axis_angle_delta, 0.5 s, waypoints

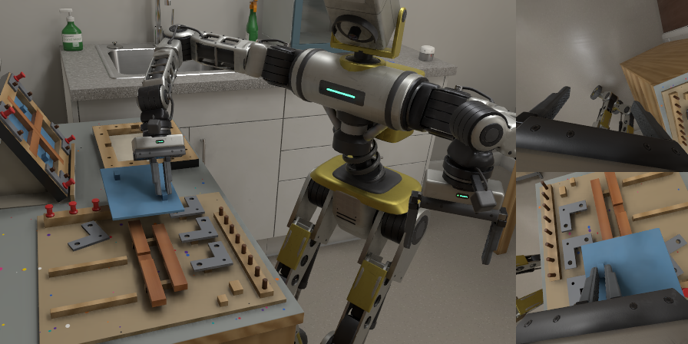R 420 -239 95, 25 46 -85, 89 -45 2, 12. L 330 369 204, 0 0 -100, 42 -91 0, 110. Base. Camera 1069 597 671, -68 -58 -45, -67 74 6

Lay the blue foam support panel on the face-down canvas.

right position: -13.1 -14.2 0.0; rotation: -0.97 -0.18 0.16 1.5; gripper: 1.1
left position: 0.0 0.0 0.0
base: 0.0 0.0 0.0
